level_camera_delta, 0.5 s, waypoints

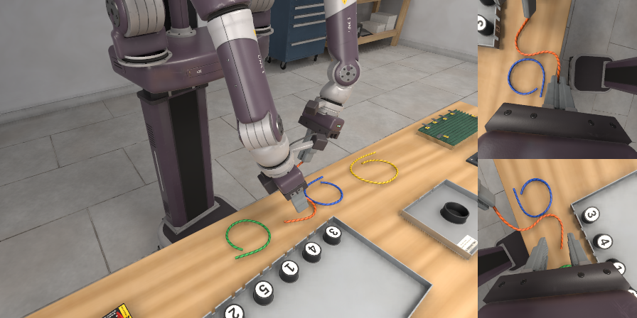R 122 454 467, 39 90 18, 40 2 -92, 40. L 171 450 618, -33 91 -24, -59 0 80, 4. Camera 525, 0 60 80, 100 0 0

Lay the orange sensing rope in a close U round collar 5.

R500513499499508500484 L501500500500500500496
